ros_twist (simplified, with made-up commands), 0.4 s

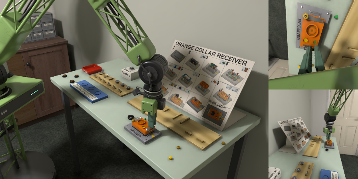R 881 -4 862, 0 0 -100, 9 100 0, 10. Camera 1069 -729 1410, -30 84 -46, 94 33 -1

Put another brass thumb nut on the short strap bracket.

twist: {linear: {x: 0.002, y: 0.001, z: 0.000}, angular: {x: 0.00, y: 0.00, z: -1.49}}
gripper: {position: 0.000}
